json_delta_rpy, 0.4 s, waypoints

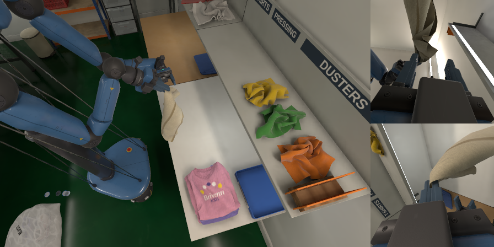R 510 -82 423, 75 -2 -67, -67 3 -75, 3. L 537 92 268, 11 -98 16, 99 11 1, 56. Base. Camera 481 -612 1002, 10 50 -86, 97 -24 -3

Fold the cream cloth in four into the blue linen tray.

{"right": {"position": {"x": -0.3, "y": 0.6, "z": -0.1}, "rotation": {"roll": -2.8, "pitch": -1.9, "yaw": -0.8}, "grip": 0.06}, "left": {"position": {"x": -0.6, "y": -1.0, "z": 0.0}, "rotation": {"roll": -0.4, "pitch": 0.2, "yaw": 0.0}}}
